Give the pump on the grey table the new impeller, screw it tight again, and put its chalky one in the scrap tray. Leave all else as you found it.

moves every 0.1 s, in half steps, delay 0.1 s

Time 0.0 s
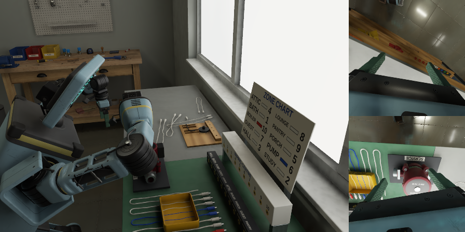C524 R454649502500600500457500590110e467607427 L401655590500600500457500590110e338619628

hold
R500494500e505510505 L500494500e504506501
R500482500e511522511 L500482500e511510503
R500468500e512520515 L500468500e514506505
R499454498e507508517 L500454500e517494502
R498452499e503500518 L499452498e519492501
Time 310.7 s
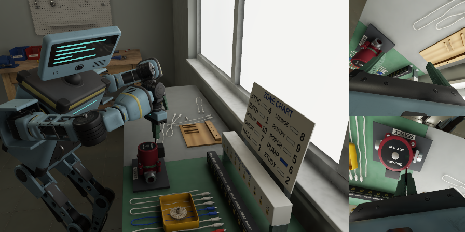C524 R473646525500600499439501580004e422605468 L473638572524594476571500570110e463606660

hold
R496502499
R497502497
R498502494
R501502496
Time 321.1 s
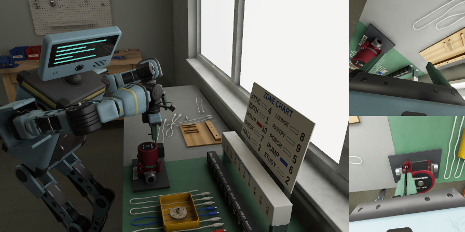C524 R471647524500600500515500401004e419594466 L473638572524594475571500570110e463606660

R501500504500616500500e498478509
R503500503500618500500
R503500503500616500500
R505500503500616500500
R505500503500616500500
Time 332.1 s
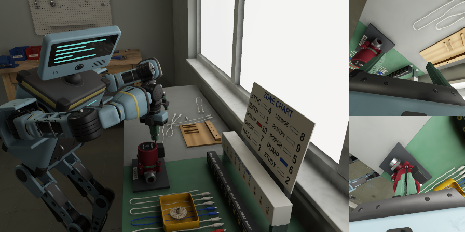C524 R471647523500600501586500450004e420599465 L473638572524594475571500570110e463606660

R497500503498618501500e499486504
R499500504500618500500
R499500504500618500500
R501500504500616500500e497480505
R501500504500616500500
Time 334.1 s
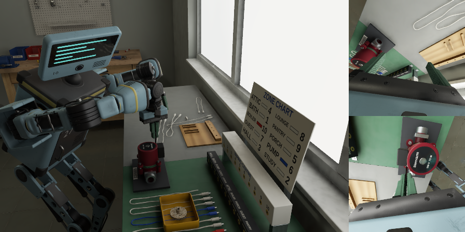C524 R471645525500600500420500440004e419592467 L473638572524594475571500570110e463606660

R499500496500384500500
R499500496500382500500
R499500496500382500500
R501500496500384500500e502506499
R503502495500384500500
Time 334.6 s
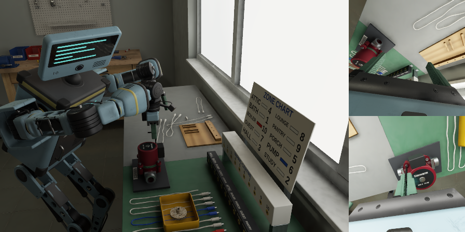C524 R471645524500600500517500402004e420597466 L473638572524594475571500570110e463606660

R503502495500386500500
R503502497500386500500
R504500499500388500500
R502500501500390500500
R502500501501386502500
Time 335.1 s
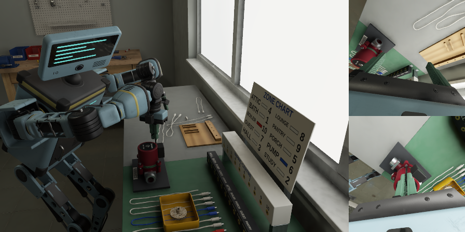C524 R472645523500600500595500469004e420599465 L473638572524594476571500570110e463606660

R504500501501384502500
R504500501500384500500
R504502501500384500500e500500500
R502500501500384500500
R501500504500384500500
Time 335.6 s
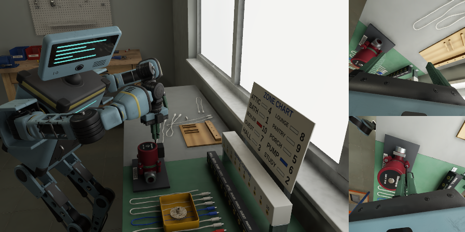C524 R473646523500600500571500570004e421602466 L473638572524594476571500570110e463606660

R502500506501382502500
R501500504501384502500
R499502502500418500500
R499504502500464500500
R500506500
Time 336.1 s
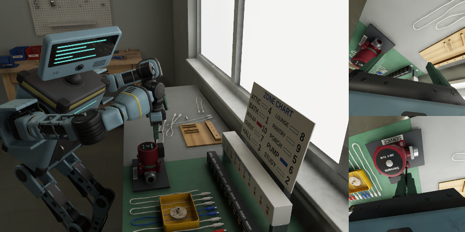C524 R473646524500600500479500598004e422603467 L473638572524594475571500570110e463606660

R500512500
R500510500
hold
R500502500500500500500
hold
R499502498500502500500
R499502498500536500500
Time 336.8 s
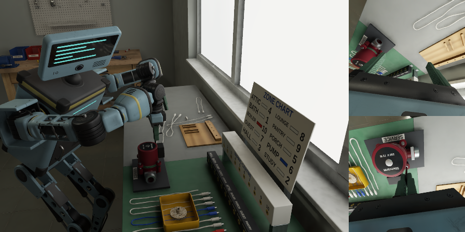C524 R473647524500600500476500597004e422604467 L473638572524594475571500570110e463606660

R501502496500582500500
R499502496498608501500
R498502494498616501500
R497502495500616500500e497486495
R497502495500618500500
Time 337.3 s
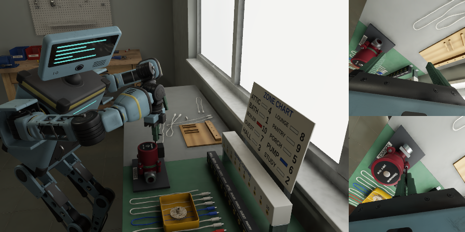C524 R473647524500600500547500588004e421604466 L473638572524594475571500570110e463606660

R497502497498616501500
R498502499498616501500
R496500499498616501500
R496500499500616500500
R496500499500616500500
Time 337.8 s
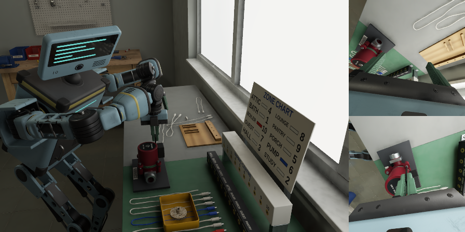C524 R472647523500600500600500498004e421601465 L473638572524594476571500570110e463606660

R496500501498618501500
R497500503498618501500
R497500503498616501500e496484501
R499500502500598500500
R499500502500572500500
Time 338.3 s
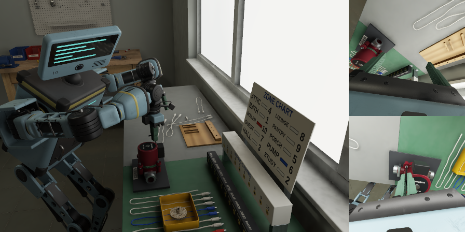C524 R471648523500600500543500410004e420599465 L473638572524594475571500570110e463606660

R501500502498558501500
R501500502498556501500
R501500502500554500500
R500500500500554500500
R501500502500554500500
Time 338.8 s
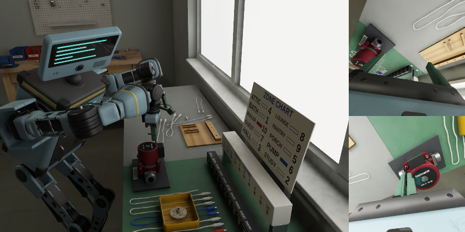C524 R471648524500600500485500401004e420597466 L473638572524594475571500570110e463606660

R501500502500554500500
R501500502500554500500
R501500502500556500500
R502500501500556500500
R502500501500554500500
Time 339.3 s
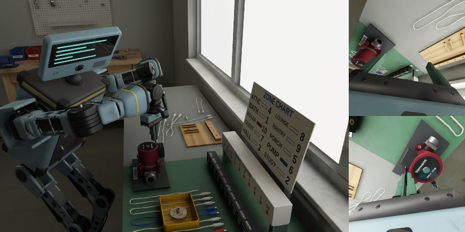C524 R471648524500600500437500422004e420596466 L473638572524594475571500570110e463606660

R502500501500554500500e499488504
R502500501500554500500
R502500501500554500500
R502500501500554500500
R502500501500554500500
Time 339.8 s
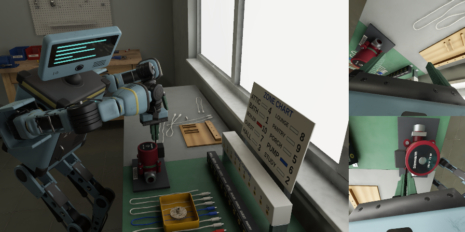C524 R471648525500600500407500464004e420594467 L473638572524594475571500570110e463606660

R502500499499556498500
R502500499502546499500
R502500499502530499500
R500500500500522500500
R500500500500520500500
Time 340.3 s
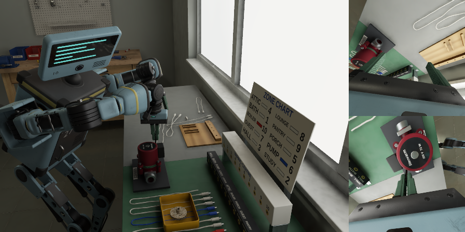C524 R472648525500600500400500505004e420592468 L473638572524594475571500570110e463606660

R500500500500520500500
R500500500500496500500
hold
hold
hold
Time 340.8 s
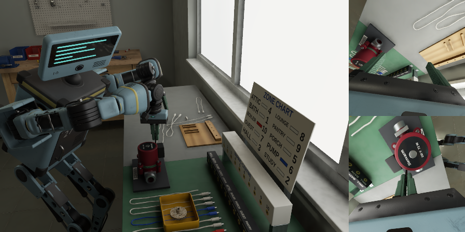C524 R472648525500600500401500511004e420592468 L473638572524594475571500570110e463606660

hold
L500500500500500500460
L500500500500500500460
L500500500500500500460
L500500500500500500460
L500500500500500500460
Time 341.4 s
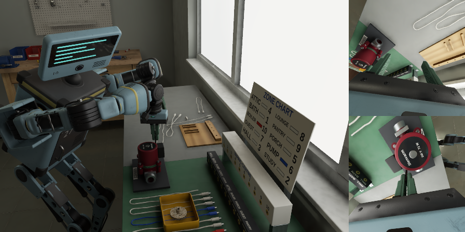C524 R472648525500600500401500510004e420592468 L473638572524594475571500570076e463606660

L500500500500500500469
hold
hold
R500498500
R500488500
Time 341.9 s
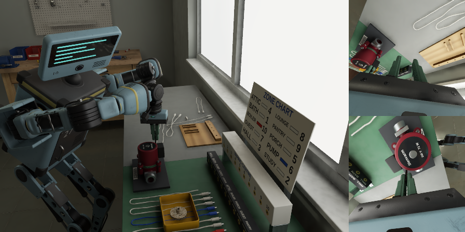C524 R472648525500600500401500510004e420592468 L473638572524594475571500570030e463606660

R501472502
R504444507
R507420513500498500500
R510410516502486499500
R509416512503466495500
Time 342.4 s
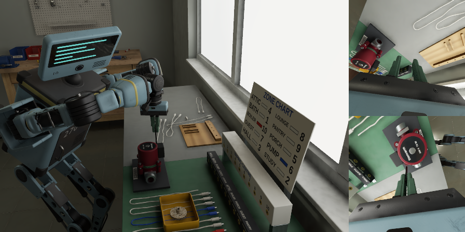C524 R473636526500600500400500510004e419587471 L473638572524594476571500570030e463606660

R504442507504436491500
R500470500505412486500
R497486495504402484500
R494490493502400483500
R489494490499400482500
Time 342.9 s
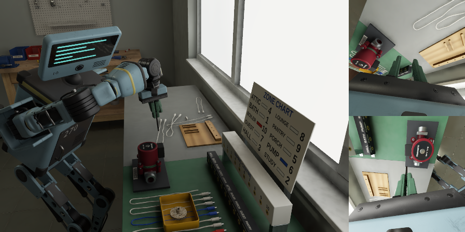C524 R474622528508599506415510449004e417584469 L473638572524594475571500570030e463606660

R487496489496400478500
R486500487496400476500
R486502487494400477500
R489504489491402475500e483522461
R491504490490404472500e482518463
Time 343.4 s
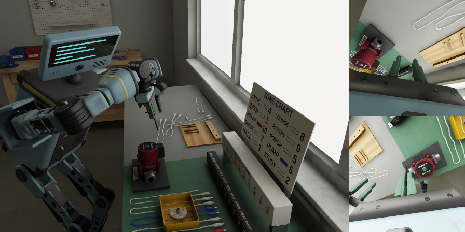C524 R470621525519597515495516401004e414590458 L473638572524594475571500570030e463606660

R491504490488404470500
R489502490485404469500 L498498494497494505500
R489502490483404465500 L496488470481470524500
R489504490482406463500 L492480446466446542500
R491502490480408462500 L491476434462438551500
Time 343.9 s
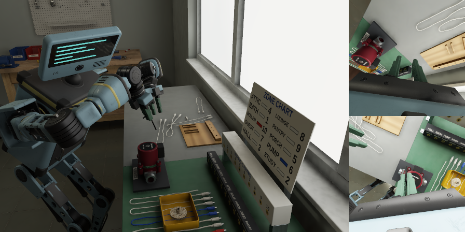C524 R467622522529593525577493437004e409596449 L473637570520594472564509576030e464606659

R491502490477408461500 L491476434465438555500
R492502492477408459500e478520471 L491474434468436560500e511504478
R489502490475410459500 L491474436471438563500
R489502490472412456500 L491472436474442565500
R489502490471414454500 L491474436477444568500
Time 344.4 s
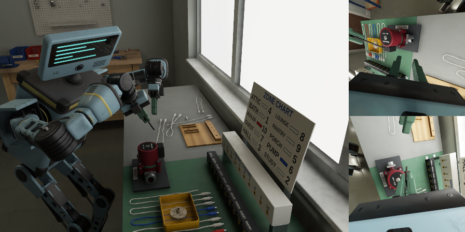C524 R465623520538586534586454520004e403603441 L470630552494585448494552585030e467609652

R489500490471416452500 L494472438482446571500
R492502492471424454500 L494470438485450574500
R495500495485454473500 L492472440487456574500
R498500499 L494476448488462565500e506512484
R500500500499498498500 L499486471493478537500
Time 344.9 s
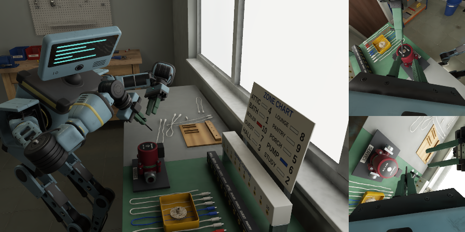C524 R462623517544579542530442576004e397609435 L468622534473564428425533557030e470614645

hold
hold
L500500500500500500500
L500500500
hold
L499504496
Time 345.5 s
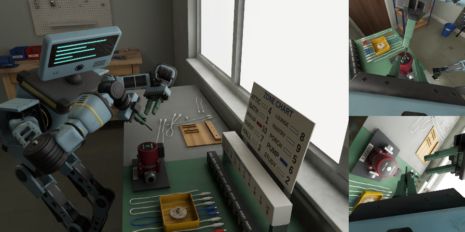C524 R462623517544579543529442576004e397609435 L468621531471557423415521548030e471614644

L495514483499502498500
L493524467501502498500
L491530457501502498500
L489530457499502498500
L488528464499502498500
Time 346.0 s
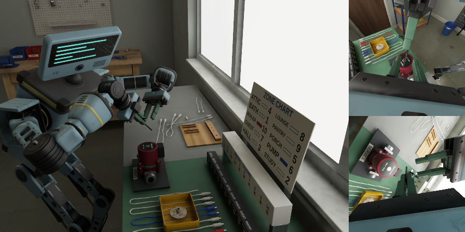C524 R462623517544579543529442576004e397609435 L466625524470558424416522549030e472616639

L490522472
L494512485
L499504496
L500500500
hold
L500500500500500500470
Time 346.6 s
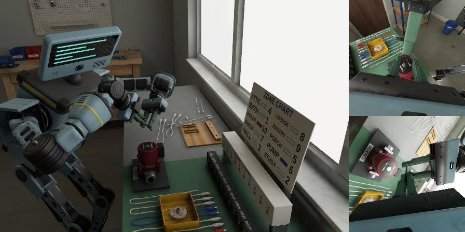C524 R462623518544579543529442576004e397609435 L464630518470558424417523550030e473618634

hold
hold
hold
hold
hold
R500500500498500501526
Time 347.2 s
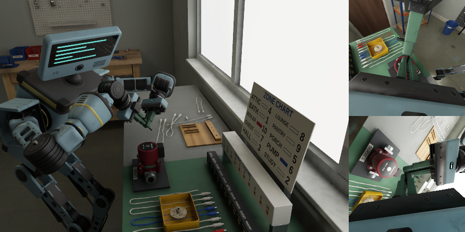C524 R462623518544579543529442576004e397609435 L464630518470558424416523550004e473618634

hold
R500500500500500500500
hold
R500500500
hold
